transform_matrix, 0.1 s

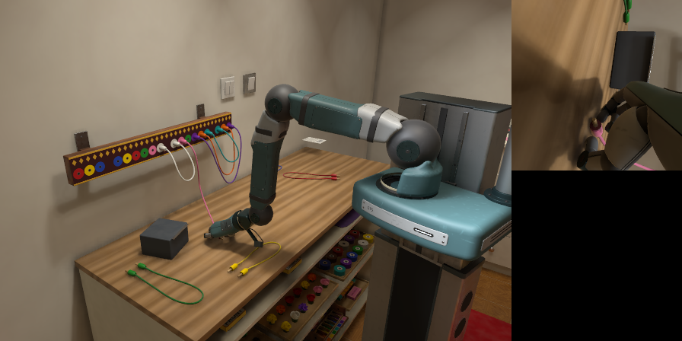R 243 -557 804, -31 -67 -67, 90 -43 1, 14, tips 17 26 107, 17 68 108, 6 43 75. Base. Camera 848 432 1506, -57 -74 -37, -79 61 0
matrix: 0.297 0.903 -0.311 0.243 0.603 -0.430 -0.671 -0.557 -0.740 0.012 -0.672 0.804; gripper: 0.014; thumb: 0.017 0.026 0.107; index: 0.017 0.068 0.108; middle: 0.006 0.043 0.075
base: 0.000 0.000 0.000

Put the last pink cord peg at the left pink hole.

matrix: 0.297 0.903 -0.312 0.243 0.603 -0.430 -0.671 -0.558 -0.740 0.011 -0.672 0.805; gripper: 0.008; thumb: 0.018 0.030 0.107; index: 0.017 0.063 0.108; middle: 0.006 0.044 0.075
